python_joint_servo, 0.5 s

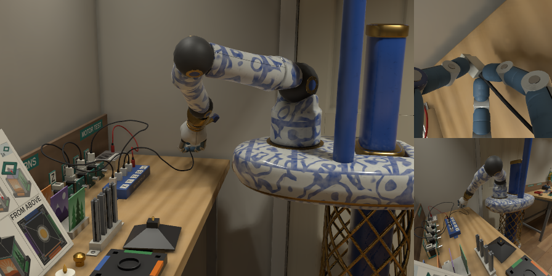R joints -47 73 -63 139 -36 -23 -60, 414 -222 61, 28 -65 -71, -27 65 -71, 13, tips 0 -24 147, 9 3 145, -9 3 145. Torso joints 584. Base. Camera 66 1374 510, 17 -95 -25, -98 -18 0
arm.servo_j([-0.818, 1.266, -1.098, 2.422, -0.622, -0.406, -1.045])
arm.gripper.move(0.013)
arm.move_thumb(0.000, -0.024, 0.147)
arm.move_index(0.009, 0.003, 0.145)
arm.move_middle(-0.009, 0.003, 0.145)
torso.move(0.584)
base.move(0.000, 0.000, 0.000)

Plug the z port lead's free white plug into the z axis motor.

arm.servo_j([-1.068, 0.753, -1.234, 2.516, -0.627, -0.138, -0.892])
arm.gripper.move(0.000)
arm.move_index(0.000, 0.002, 0.140)
arm.move_middle(0.000, 0.002, 0.141)
